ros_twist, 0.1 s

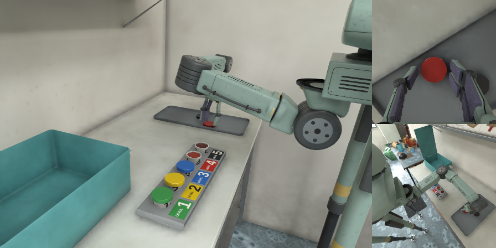R 639 -286 32, 7 16 -98, 91 -41 0, 62. Base. Camera 220 751 459, 43 -82 -38, -88 -48 5

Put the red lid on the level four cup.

twist: {linear: {x: 0.000, y: 0.000, z: 0.000}, angular: {x: 0.00, y: 0.00, z: 0.00}}
gripper: {position: 0.062}
cmd_vel: {linear: {x: 0.000, y: 0.000}, angular: {z: 0.00}}
